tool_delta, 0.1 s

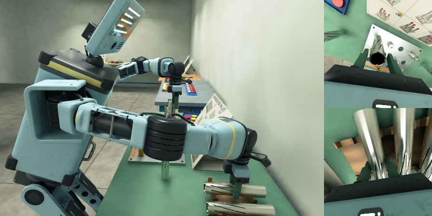R 263 492 618, 0 100 1, -7 1 -100, 41. L 80 333 1140, 0 100 0, 13 0 -99, 53. Base. Camera 542, 0 29 96, 100 -2 0

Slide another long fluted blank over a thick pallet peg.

R486490459506492505460 L499499472500500500500 B500500500
